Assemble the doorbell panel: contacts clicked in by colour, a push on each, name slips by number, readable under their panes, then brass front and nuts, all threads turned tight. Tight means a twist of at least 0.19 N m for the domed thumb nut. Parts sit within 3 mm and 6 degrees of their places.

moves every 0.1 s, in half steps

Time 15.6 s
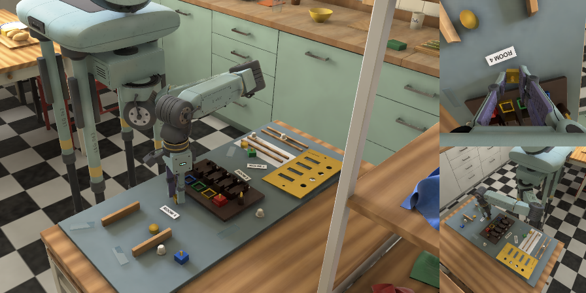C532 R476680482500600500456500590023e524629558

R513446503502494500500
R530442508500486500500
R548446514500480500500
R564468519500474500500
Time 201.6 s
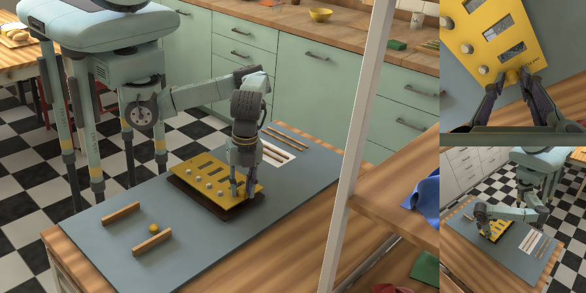C532 R518675479499600500598501521031e527635566

R500500498500492498500
R500500498500454498500
R500500500500414500500e489466506
R500500500500392500500
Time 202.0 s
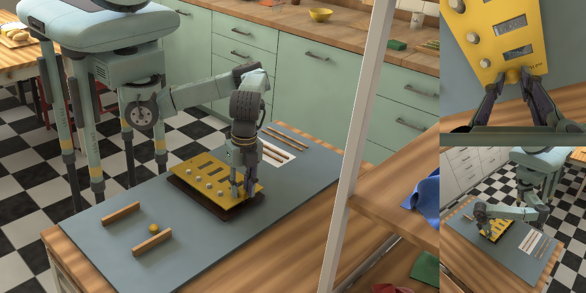C532 R518675479500600500586500551031e525632567

R500498500500390500500
R500500500500388500500
R500500500500390500500e493484506
R500500500498388500500e498496502
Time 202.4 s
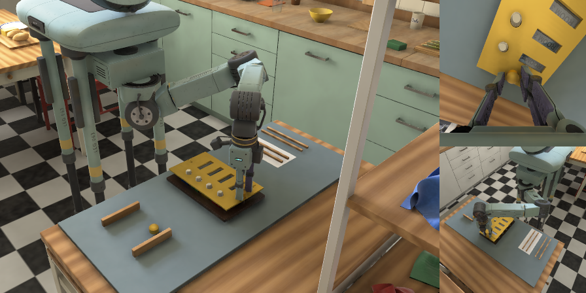C532 R518675479500600501522499598031e523626568

R500500500498390500500e502504502
R500500500500388500500e502504500
R500500500500388500500e498494500
R500500500500388498500e500500500
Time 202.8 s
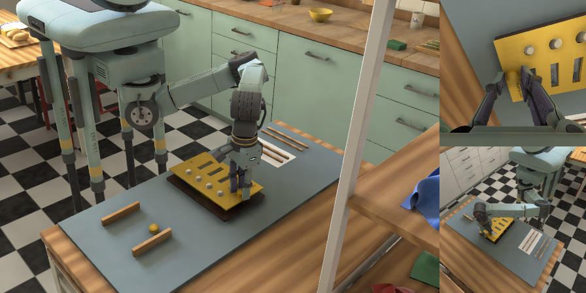C532 R518675479499600500444500583031e523626568

R500500500500390498500e500500500
R500500500500390500500e502506500
R500498500500390500500
R500500500500390500500e500502502
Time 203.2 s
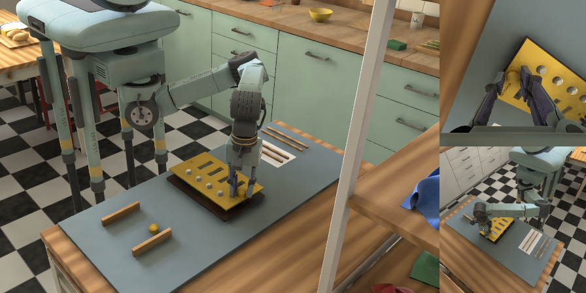C532 R518675479500600500401500516031e523625568

R500500500500390500500e500502502
R500502500498390500500e504510501
R500500500500388498500e500500502
R500500500500390500500e500500500
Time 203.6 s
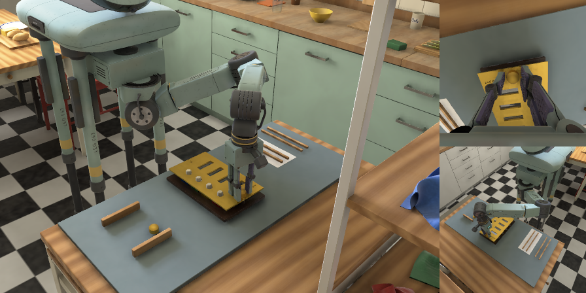C532 R518675479500600500421500439031e523626568

R500500500500390500500e498496500
R500500500500390500500e502504500
R500500500500396500469e502504500
R500500500500432500500
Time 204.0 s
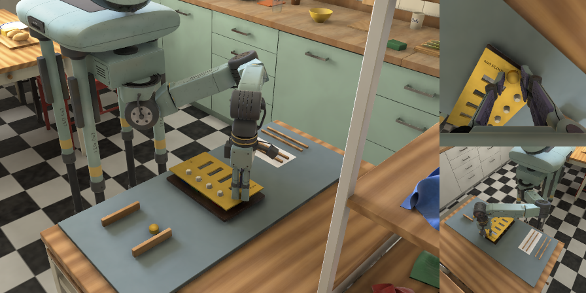C532 R518675479500600500487500401029e523626568

hold
hold
hold
hold
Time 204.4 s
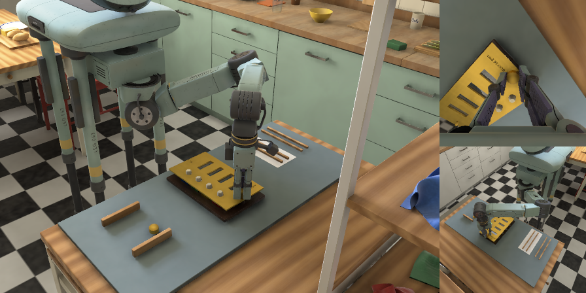C532 R518675479500600500499500400023e523626568

hold
hold
R500498500500546500500
R500498500500594500500
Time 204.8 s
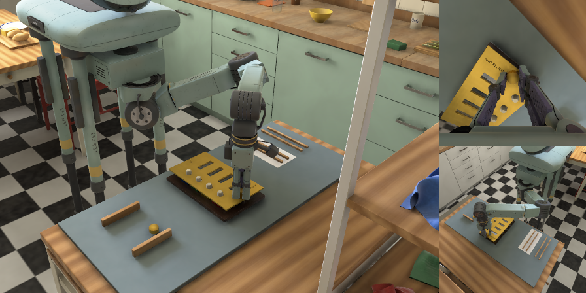C532 R518675479500600500476500403023e523627568

R500498500500614500500
R500498500500614500500
R500498500500616500500
R500498500500614502500e505516497
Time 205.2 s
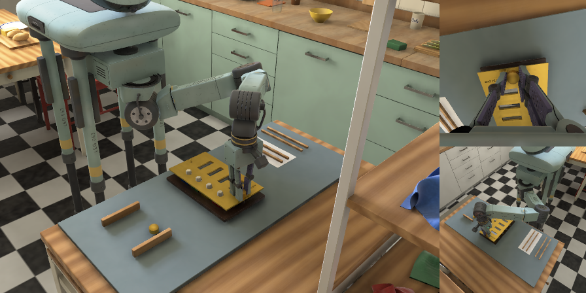C532 R518675479500600500411500454023e526634566

R500498500500614502500e502506498
R500498500500614500500e498494500
R500498502500614500500e498494500
R500498502500616500500
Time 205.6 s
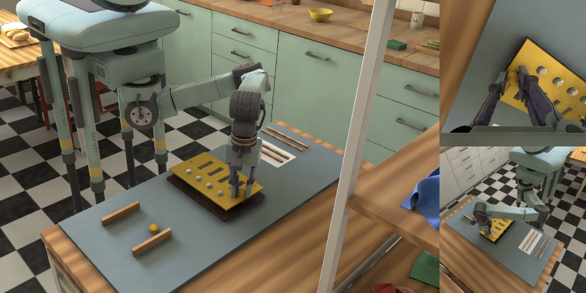C532 R518675479500600500406500535023e526634567

R500498502502616500500e500500500
R500498502502616500500e500498498
R500498502502614502500e500498498
R500498502502608502500e498494498
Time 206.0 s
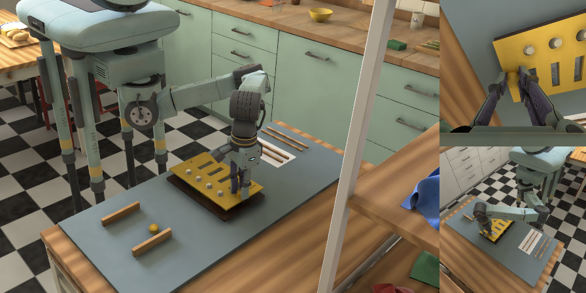C532 R518675479500600500465500593023e526635566

R500498502502578500500
R500498502502544500500
R502498502502526500500
R502498502502522500500
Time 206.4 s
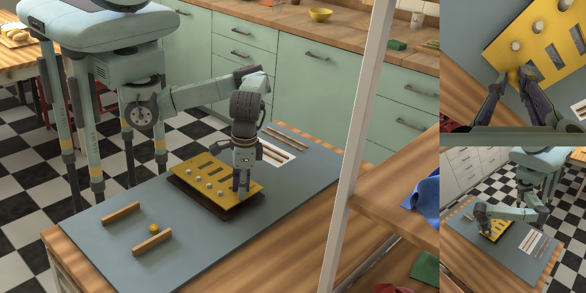C532 R518675479500600500498500600023e527635566

R502498502502522500500
R502498502500524500500
R500498502500524500500
R500498500502522500500e496486501
